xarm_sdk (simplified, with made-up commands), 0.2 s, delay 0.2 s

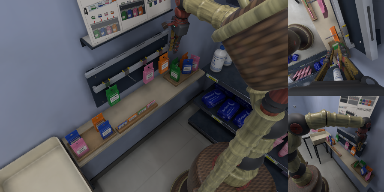R 637 77 286, 13 5 -99, 99 7 14, 15. Base. Camera -162 465 935, 62 -16 -77, -29 -96 -3
arm.set_servo_cartesian([636.8, 77.4, 286.2, 172.1, -2.0, 94.5])
arm.set_gripper_position(97)
base.move(0.0, 0.0, 0.0)

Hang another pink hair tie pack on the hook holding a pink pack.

arm.set_servo_cartesian([658.2, 21.7, 262.5, 174.5, -2.0, 78.0])
base.move(-0.1, 0.1, 0.0)
